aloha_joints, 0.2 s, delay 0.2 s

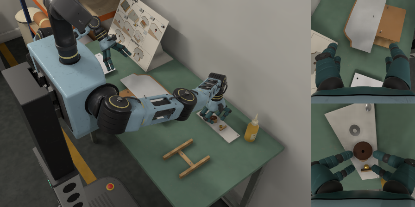R joints 67 8 -85 30 68 -77 39, 592 -195 853, -4 -17 -98, 98 -22 0, 37, tips 19 -27 111, 19 27 111, -19 26 111, -19 -27 111. L joints -15 41 22 111 84 -90 22, 391 316 970, 21 -62 -75, -95 -31 -1, 112, tips 19 66 131, 19 -66 131, -19 -66 131, -19 66 131. Torso joints 790. Base. Camera -197 -825 2004, 40 56 -73, 81 -58 0
[-0.262, 0.717, 0.382, 1.937, 1.468, -1.576, 0.378, 1.00, 0.019, 0.066, 0.131, 0.019, -0.066, 0.131, -0.019, -0.066, 0.131, -0.019, 0.066, 0.131, 1.174, 0.140, -1.486, 0.531, 1.194, -1.350, 0.674, 0.33, 0.019, -0.027, 0.111, 0.019, 0.027, 0.111, -0.019, 0.026, 0.111, -0.019, -0.027, 0.111, 0.790, 0.000, 0.000, 0.000]

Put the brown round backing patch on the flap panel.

[-0.261, 0.717, 0.381, 1.936, 1.468, -1.575, 0.378, 1.00, 0.019, 0.066, 0.131, 0.019, -0.066, 0.131, -0.019, -0.066, 0.131, -0.019, 0.066, 0.131, 1.165, 0.128, -1.485, 0.504, 1.192, -1.335, 0.662, 0.33, 0.019, -0.025, 0.110, 0.019, 0.025, 0.110, -0.019, 0.025, 0.110, -0.019, -0.025, 0.110, 0.790, 0.000, 0.000, 0.000]
